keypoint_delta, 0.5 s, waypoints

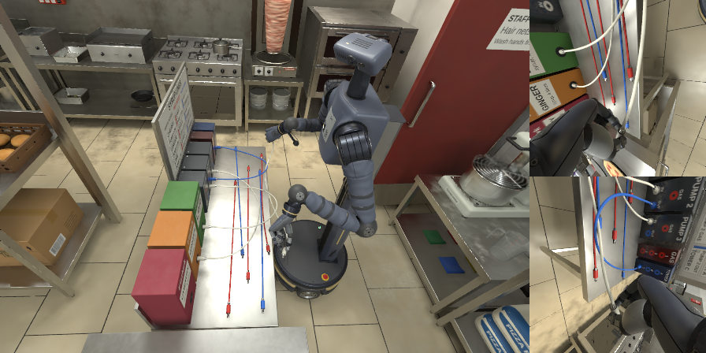R 96 856 1211, -1 63 78, -87 37 -31, 3, tips 16 35 124, 15 61 125, 7 45 62, -10 43 55, -22 42 50. L 128 857 485, 19 55 -82, 79 -57 -20, 2, tips 15 -35 123, 17 -59 125, 6 -45 62, -10 -43 56, -22 -42 51. Base. Camera 1002, 4 70 72, 100 -6 0

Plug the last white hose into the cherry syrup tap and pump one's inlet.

R491480400433504491447500484t499513495i503485494m500500500r500500500l500500500 L485484468438495488451493494t502488497i501513496r500500500l500500500 B500500500
